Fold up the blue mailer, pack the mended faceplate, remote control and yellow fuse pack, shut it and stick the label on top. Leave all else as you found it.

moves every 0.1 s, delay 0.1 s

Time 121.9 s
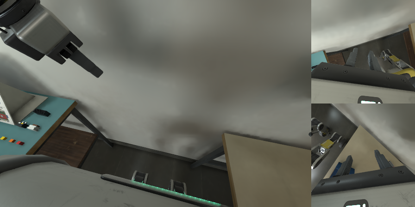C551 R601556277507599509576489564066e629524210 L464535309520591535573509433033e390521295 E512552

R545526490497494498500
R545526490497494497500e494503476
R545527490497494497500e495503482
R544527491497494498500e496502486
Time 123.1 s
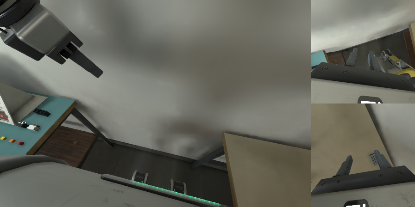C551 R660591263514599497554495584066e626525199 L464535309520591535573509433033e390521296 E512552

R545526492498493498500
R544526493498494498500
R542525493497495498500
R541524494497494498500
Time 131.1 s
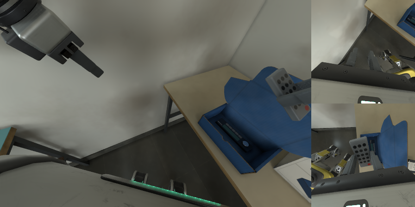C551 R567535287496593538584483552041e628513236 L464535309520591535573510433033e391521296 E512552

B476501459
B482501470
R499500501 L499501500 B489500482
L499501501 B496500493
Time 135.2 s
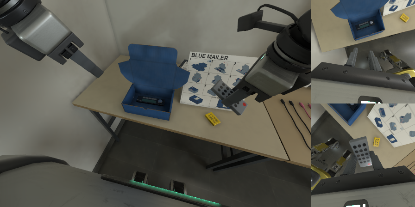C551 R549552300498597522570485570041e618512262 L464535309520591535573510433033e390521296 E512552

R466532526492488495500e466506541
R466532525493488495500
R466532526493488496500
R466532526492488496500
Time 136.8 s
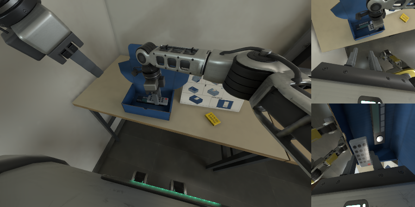C551 R504594334519598488523507597041e552532298 L464535309520591535573510433033e390521296 E512552

R500522501500499500500
R500529500e495513498
R499531500e494514497
R499531500e493514497
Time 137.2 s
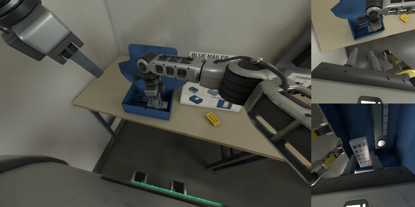C551 R504606334519597488522507597041e550538297 L464536309520591535573509433033e390521296 E512552

R499528499
R500521499
R500515499
R500511500
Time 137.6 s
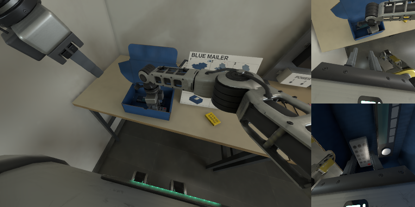C551 R504615334519598489522507597041e548542296 L464535309520591535573509433033e390521296 E512552

R500509500
R500506500
R500503500500500501510
R500502500500500501507
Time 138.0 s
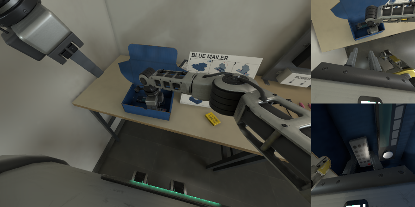C551 R504618334519598489522507597051e547544296 L464535309520591535573510433033e390521296 E512552

hold
R500499499
hold
hold
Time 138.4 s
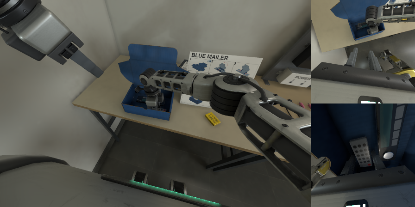C551 R504619334518598489522507597048e547544296 L464535309520591535573509433033e390521296 E512552

hold
R500489500
R500477500500500500503
R500467501
R502461500500501500504
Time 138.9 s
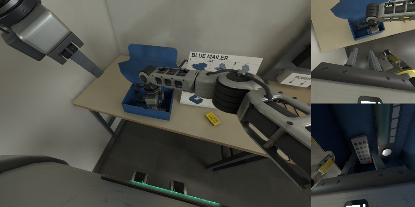C551 R504612334518598489522507597051e550540297 L464535309520591535573509433033e390521296 E512552

R509457498501503501500e521474505
R519459496503507503500
R530473495505511505500
R538487494507514507504
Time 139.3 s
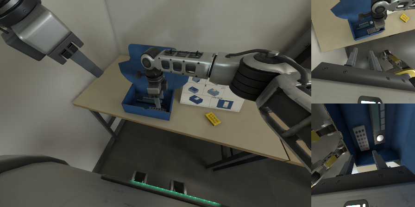C551 R510594333514599492529504596055e565531298 L464535309521591535573509433033e390521296 E512552

R541495493507515508500
R542496492507516508500
R542499493507516507500e555499476
R542503493507515507505e550500473
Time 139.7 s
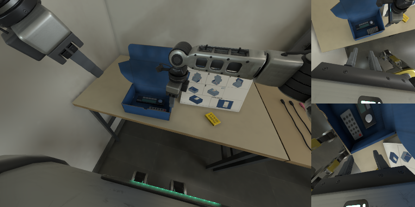C551 R528592330502600501550498586059e591530290 L464535309521591535573509433033e390521296 E512552

R542506493507515508500e548504468
R542509493507515508500e545507464
R542512493507516507500e540507462
R542515493507516507504
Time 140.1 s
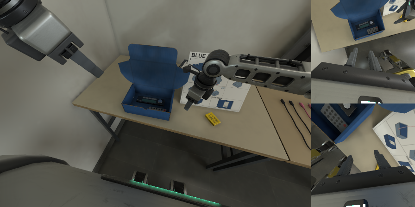C551 R546595327492599514569496572064e610532274 L464535309520591535573509433033e390521296 E512552

R542517494508515508500
R542519494508515508500
R541520494507515507500
R539520494507514506503
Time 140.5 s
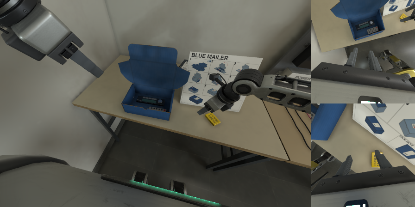C551 R565603324486595528585497553068e622537255 L464535309520591535573509433033e390521296 E512552

R532516495506511505500
R523512496504508504500
R512506498502505502500
R504502500
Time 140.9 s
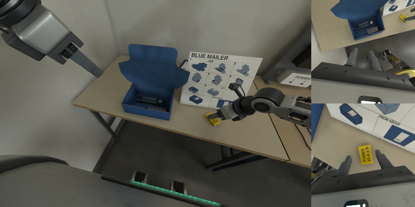C551 R577609322484591537592500540071e626538245 L464535309520591535573509433033e390521296 E512552

hold
hold
hold
hold
R500508501
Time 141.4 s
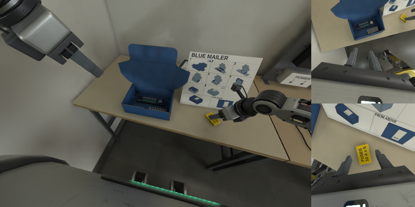C551 R578609322484591537592500539071e626538245 L464535309520591535573509433033e390521296 E512552

R499516501
R499519501
R499517501
R500513501
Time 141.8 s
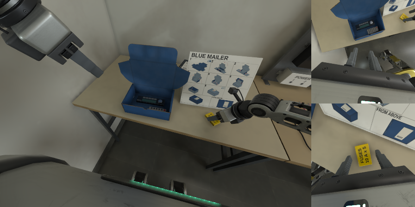C551 R577615322484591537592500539071e625541246 L464535309520591535573509433033e390521296 E512552

R500510500e499500503
hold
hold
hold
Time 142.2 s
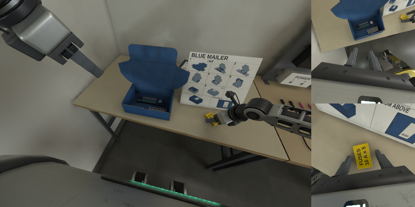C551 R577619322484591538592500539071e625541247 L464535309520591535573509433033e390521296 E512552

R500501499500500500464
hold
hold
hold
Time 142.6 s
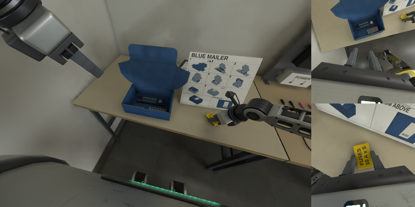C551 R577619322484591538592500539044e625541247 L464535309520591535573509433033e390521296 E512552

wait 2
R500488500
R499474500500499500500
R493464502500498500500
R483462504499496501500
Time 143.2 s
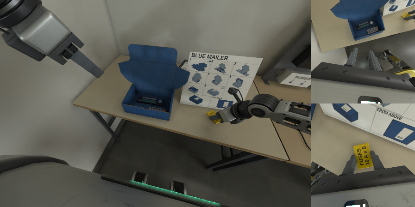C551 R576610322484591537591500540044e626538246 L464535309520591535573509433033e390521296 E512552

R468469506499491501500
R454479508499488500500
R448485510499486500500e484498537
R447487510499486501500
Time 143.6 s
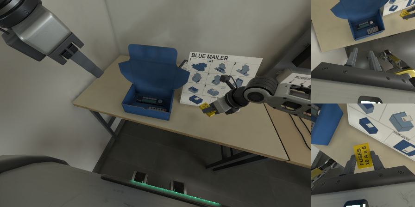C551 R558599326477592533584501555044e621536258 L464535309520591535573510433033e390521296 E512552

R447487510500486501500
R447487509500486501500
R447487509499486501500
R447487509499486501500e469496534
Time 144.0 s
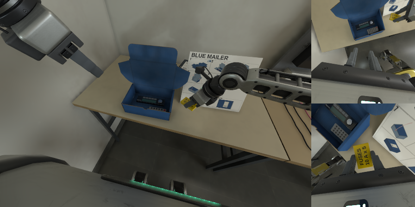C551 R535593330470592526570503571044e610536274 L464535309520591535573510433033e390521296 E512552

R447487510500486501500e465494533
R447488510500486501500
R446490509499485501500
R446494509499485501500
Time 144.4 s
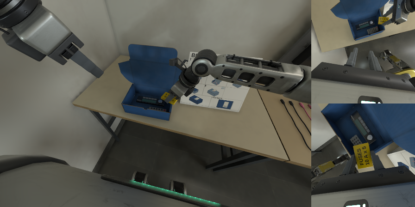C551 R511588334464592517552505585044e593535288 L464536309520591535573510433033e390521296 E512552

R446499509500486501500
R447503509500486501500
R450508508500486501500e450506514
R454512508500488501500e453505509
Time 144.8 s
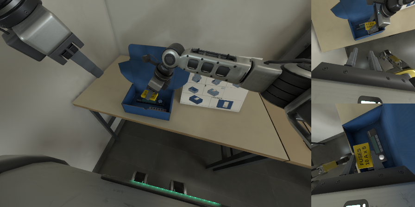C551 R488589338460591508532506594044e571537296 L464535309520591535573510433033e390521296 E512552

R463514506500491501500
R474512505500493501500
R487507503
R497503501500499500500
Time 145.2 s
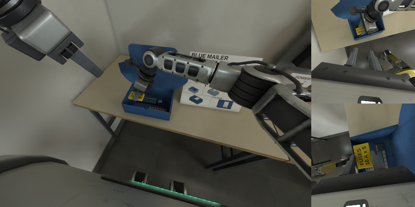C551 R476594340459591503522507597044e558540297 L464535309520591535573510433033e390521296 E512552

hold
hold
R501511502500501500500
R502523503
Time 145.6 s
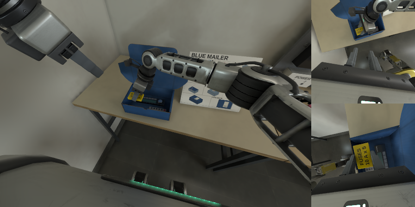C551 R476596341459591503522507597044e557541297 L464535309520591535573509433033e390521296 E512552

R502529503
R501530502500501500500
R500530499
R500528498
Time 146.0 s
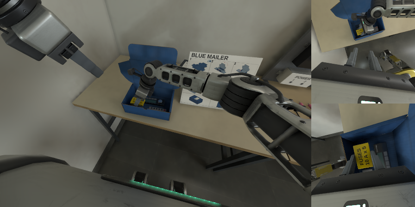C551 R477609341459591503523507597044e555548295 L464535309520591535573509433033e390521296 E512552

R500522499
R500516500e497505498
R500512500
R500509500
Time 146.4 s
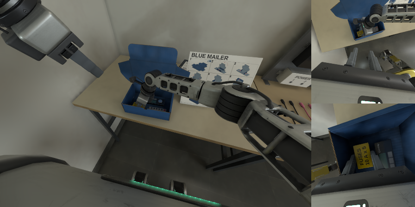C551 R477617341459591503523507597044e554551294 L464535309520591535573509433033e390521296 E512552

hold
R500502500500500500510
R500501500500500500507
hold
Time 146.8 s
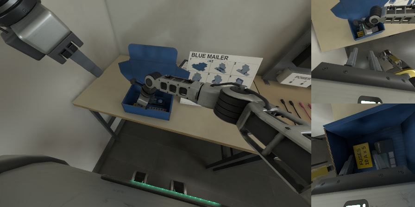C551 R477618341459591503523507597051e553552294 L464535309520591535573509433033e390521296 E512552

hold
hold
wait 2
R500489500 L503500511499505501500e499499500
R500478500500500500503 L506501522498511502500e503498502
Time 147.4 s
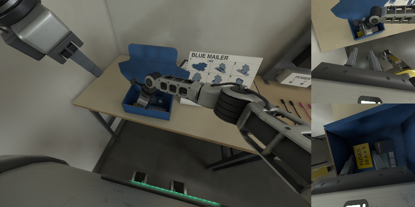C551 R477616341459591503523507597051e554551294 L464535311521592534571510430033e390521296 E512552

R500468500 L507502528498514503500
R501461500500500500505 L507501531498515503500
R505454500 L508501533498515503500
R510451498500500501500e519475505 L508502534498516503500
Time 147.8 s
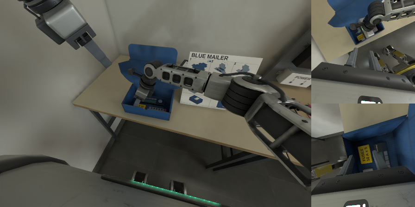C551 R478600341459591504523506597056e559543297 L468536324523594525554509416033e394523300 E512552

R519453496e527475503 L508502534497517503500e512497513
R528457494501500502496e535479499 L508501534497516503500e515493512
R533459493 L508500535498516503500e517496514
R534460493501500502500 L508501535498517503500e520495515
